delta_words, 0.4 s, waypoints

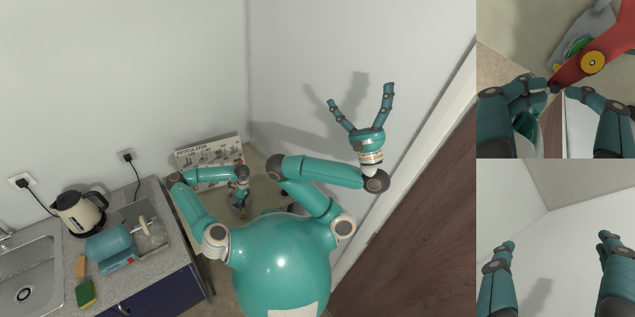R 297 363 561, -23 -77 60, 68 -57 -47, 126, tips 0 -75 146, 12 74 147, -12 74 147. L -33 1075 715, -3 100 -6, 51 7 86, 24, tips 0 21 129, 12 -20 131, -12 -20 131. Base. Camera 2045, -4 72 70, 100 5 0

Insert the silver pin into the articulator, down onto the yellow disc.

R near 1i500500500m500500500 L left 1 up 55 near 1 tipaway 11 tipright 3 close 1t500499500i500501500m500500500 B500500500
